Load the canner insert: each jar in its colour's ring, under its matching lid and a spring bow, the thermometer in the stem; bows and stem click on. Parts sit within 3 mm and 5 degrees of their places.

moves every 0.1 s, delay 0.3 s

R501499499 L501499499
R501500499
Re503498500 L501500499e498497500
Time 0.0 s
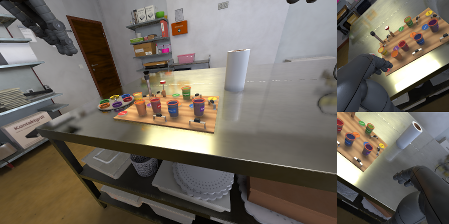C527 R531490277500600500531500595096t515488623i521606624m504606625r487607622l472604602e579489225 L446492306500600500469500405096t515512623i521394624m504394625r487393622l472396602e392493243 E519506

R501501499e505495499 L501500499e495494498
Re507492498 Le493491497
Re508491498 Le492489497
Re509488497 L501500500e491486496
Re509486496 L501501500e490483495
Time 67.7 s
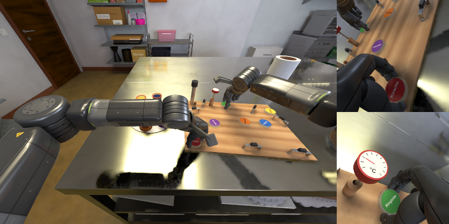C540 R581597383500600500535500594048t515514624i524577625m507578625r490540566l478539559e605545287 L527597322500600500423499436047t515486625i524424625m506423626r490459565l479461559e429550304 E500530

R499483499t501516497i499489498m500491498r500500497 L499482499t501483498i499510499m500510498r500500497l501499497
R499468499r500500497l500500498 L496468501m500511498r500500497l501500498
R499455499r500500497l500500498 L490456504t501483497l500500498
R497447498t501517497i499491499r500500497l500500498 L480452511m500509498r500499497l500500498
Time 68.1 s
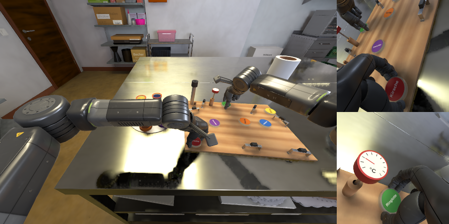C540 R581596383500600500535500594046t515518624i524578625m506579625r490540563l479540557e605544287 L527596321499600499423499436046t515483624i524423625m506422625r490459563l479461556e429549303 E500530

R493444496500499499500 L469458519500499500500e478482492
R483451491500497499500r500501497l500501498 L459470525r500499497l500499498e470490490
R470461484500495500500 L453481529e469499490
R458476477500493500500 L451490530500499500500e468505489
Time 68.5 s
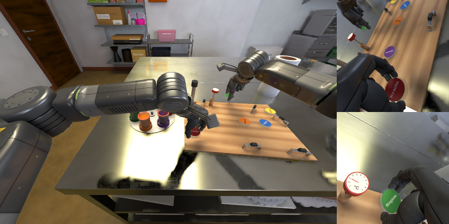C540 R580578383500600500535500594046t515517624i524577625m506578625r490540559l479540554e602537287 L522579325500600500423499436045t515484624i523424625m506423625r490459559l479460554e423541301 E500530

R452488474500492500500r500501499l500501498 L450494531500498500500r500499499l500499499e471507489
R451495473500492500500 L451494531500498500500e474506489
R451499473499491500500 L451495531e478506490
R450499473499491500500r499501499 L451495530500499500500e481506491
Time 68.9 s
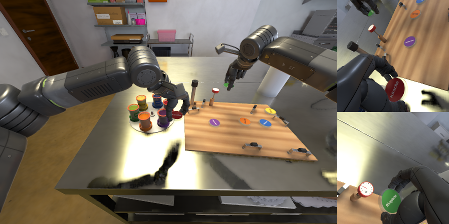C540 R568565376500600501528499596046t515517624i524577625m506578625r490541557l478541552e602531285 L503573337500600500424499435045t515484624i523424625m506423625r490458557l478459552e410542297 E500530

R450498473500491500500 L451494530500498500500e483506491
R450498473500491500500 L451495531e488503493
R451498474500491501500 L452495531
R449499476500491501500 L451494531501499500500
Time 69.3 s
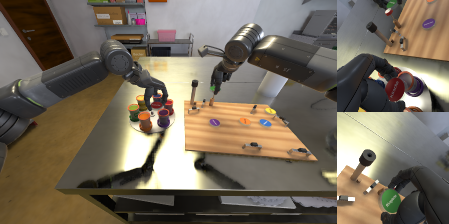C540 R547564366500600500516500599046t515517624i524577625m506578625r490542556l478542551e599528286 L483571350500600499426499433045t515484624i523424625m506423625r490458557l478459551e402544292 E500530

R447500480499491500500 L451495530500498500500
R446501486499491500500 L450495531
R445502492500491500500 L451495531500498501500
R446505497500491501500 L453494530
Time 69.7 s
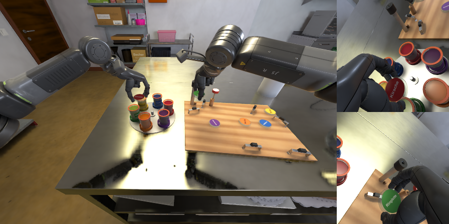C540 R527565356500600501503499600046t515517624i524577625m506578625r489542556l478542551e592526290 L464569363500600499427500432045t515484624i523424625m506423625r490458557l478459551e399545291 E500530

R446508501500492501500 L454493530501499501500
R447510504500492501500 L460494526501499500500
R447511506501492500500e454505511 L470496519
R448511506501491500500e455506508 L482497511
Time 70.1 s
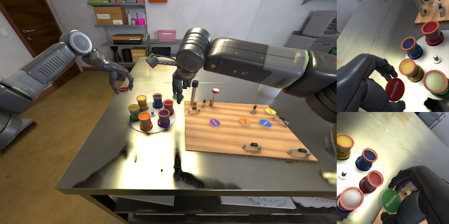C540 R505566354500600500491500600046t515517624i524577625m506578625r489542556l478542551e577527297 L444568376500600499428499430045t515484624i523424625m506423625r490458557l478459551e403544293 E500530

R448512505501491500500 L493497504
R449511505500492501500
R450511505500492501500
R456509505501493501500
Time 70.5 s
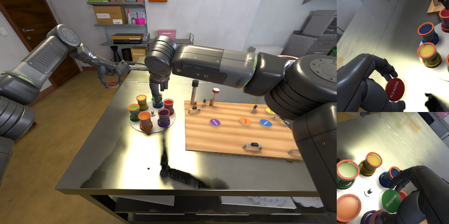C540 R483571356501600500479500598046t515517624i524577625m506578625r489542556l478542551e558529300 L433566384501600499429500430045t515484624i523424625m506423625r490458557l478459551e410541296 E500530

R468507503501495501500
R481504501501497501500
R493501500
hold
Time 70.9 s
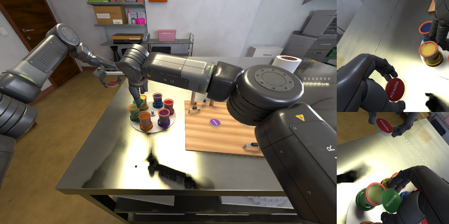C540 R463576359500600500469500595046t515517624i524577625m506578625r489542556l478542551e541533300 L433566384500600499429500430045t515484624i523424625m506423625r490458557l478459551e410541296 E500530

hold
hold
hold
hold
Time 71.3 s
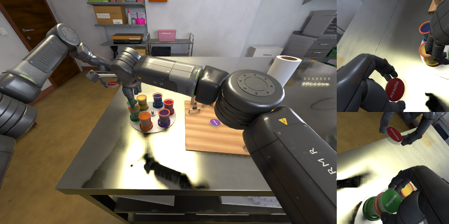C540 R460577359500600500467500594046t515517624i524577625m506578625r489542556l478542551e539534300 L433566384500600499429500430045t515484624i523424625m506423625r490458557l478459551e410541296 E500530

L502498497
R503499498
L502498497
hold
hold
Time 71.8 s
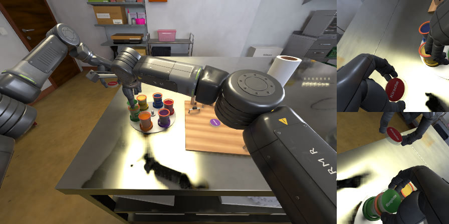C540 R460577359499600500467500594046t515517624i524577625m506578625r489542556l478542551e540534300 L433566384500600499429500430045t515484624i523424625m506423625r490458557l478459551e409541296 E500530

R501498499 Lt500482497i500508499r499499499
R501499499
R502503499
R502508498499500501500
R502510498
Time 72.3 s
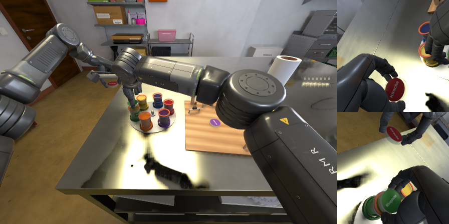C540 R460577359499600500467500594046t515517624i524577625m506578625r489542556l478542551e540534300 L433566383500600499429500430045t515484624i524424626m506423625r490457556l478459551e409541296 E500530

R502509499
R501505499
hold
hold
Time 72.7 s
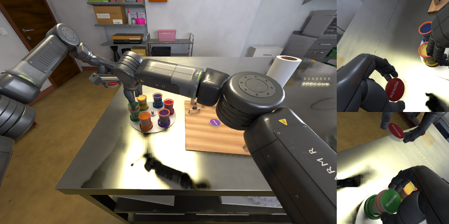C540 R460580359499600499467500594046t515517624i524577625m506578625r489542556l478542551e541536301 L433566383500600499429500430045t514484624i524424626m507423625r489457556l478459551e409541296 E500530

hold
R501500499t501513498i500493499m500494499r500501500
Rt500504500i500498500m500498500r500501500
Rt500499500i500501500m500501500r500499500
R501499499t500499500i500502500m500501500r500499500
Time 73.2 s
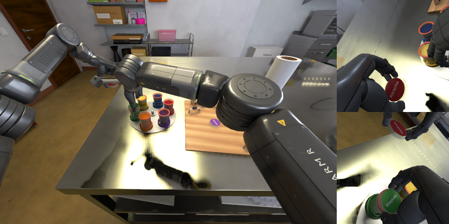C540 R460582359499600499467500594047t514516624i524578625m506579625r490543556l478542551e541536301 L433566384500600499429500430045t514484624i524424626m507423625r489457556l478459551e409541296 E500530

R501498499t500499500i500502500m500502500 Lt502482497m499509498
R501496499t500498500i500502500m500503500
R502488499t500494500i500505500m500505500r500500501l500499501
R504480498r500498503l501497503 L503498498
R517475498t501496500m500502500r500499506l500499504 L511499496500499500500
R533476498500501500500r500499504l501499503 L521500494e497501499
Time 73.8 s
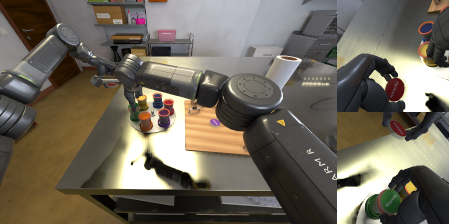C540 R460580359499600499467500594054t514513624i524581625m506583625r490542556l478542551e541536300 L433566383500600499429500430045t515484624i524424626m506423625r489457556l478459551e409541296 E500530

R548483498l501500505 L534502492500499500500e497502499
R556490498500502500500r500500502 L545502490500498500500e499503500
R559494498500502500500l500500504 L551503489e503504502
R558495498500502499500r500500502l500500502 L552504488500498499500
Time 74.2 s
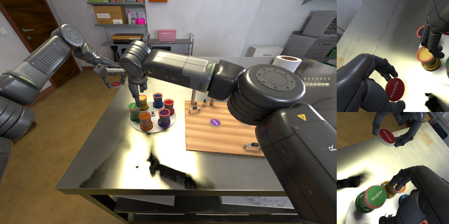C540 R471572359499600500468500595061t515509624i524584625m506585625r490540561l479539555e552531301 L441567382500600499430500429045t515484624i524424626m506423625r489457556l478459551e408542295 E500530

R557495498r500500502 L552503489500498499500
R557494498500501500500r500500502 L553503488500498499500
R558494497500502500500r500500502 L554503488
R558494497 L553503488499498499500e521497508
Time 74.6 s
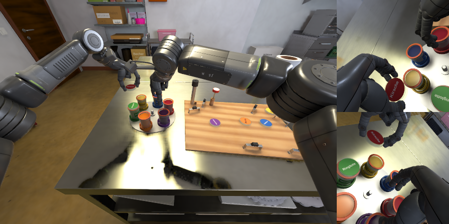C540 R494570358499600500470500595061t515509624i524584625m506585625r490540564l478539559e573530298 L461568378501600499432500427045t515484624i524424626m506423625r489457556l478459551e409543296 E500530

R558494498500502499500 L553503489e524495508
R557494498 L552503489500498500500
R556495498499502499500 L550506489500498500500
R553495498 L544507490
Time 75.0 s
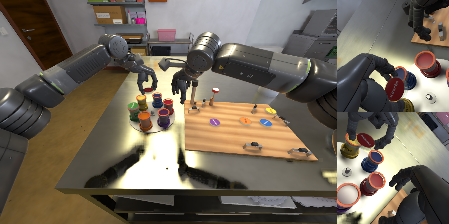C540 R518568358499600501472499596061t515509624i524584625m506585625r490540566l479539559e592531292 L482570374502600498434500425045t515484624i524424626m506423625r489457556l478459551e417542299 E500530

R542496498500501500500 L530512493
R529497498 L515516496
R514497499 L503511498i499509498
hold
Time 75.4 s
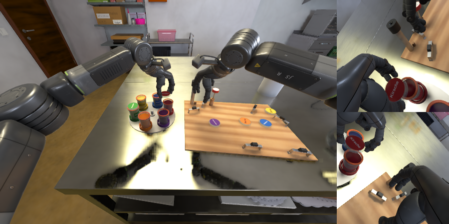C540 R539566357499600500474500597061t515509624i524584625m506585625r490540566l479539559e605534284 L500574370501600498435499424045t515484624i524424626m506423625r489457556l478459551e425543302 E500530

L498499499
hold
hold
hold
